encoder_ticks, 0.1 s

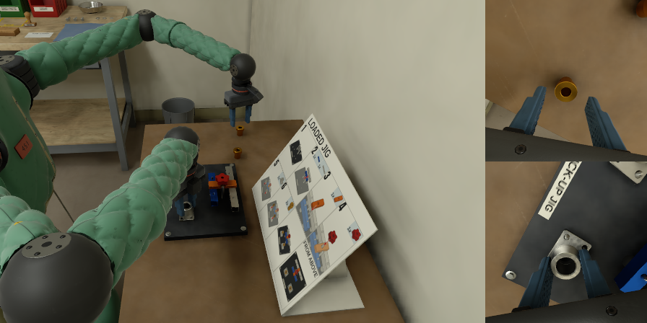R joints 120 55 -121 133 -83 74 123, 562 -216 43, 1 0 -100, 77 64 1, 33. L joints 98 42 -96 100 95 -88 -17, 799 174 59, 0 0 -100, -97 -26 0, 50. Torso joints 536. Camera 518 -959 764, 20 77 -61, 97 -22 4
3410,2670,670,3564,1109,2888,3450,33,3160,2527,954,3191,3130,1049,1856,50,536

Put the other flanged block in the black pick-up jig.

3410,2670,670,3564,1110,2889,3450,0,3158,2527,953,3191,3128,1051,1856,50,535
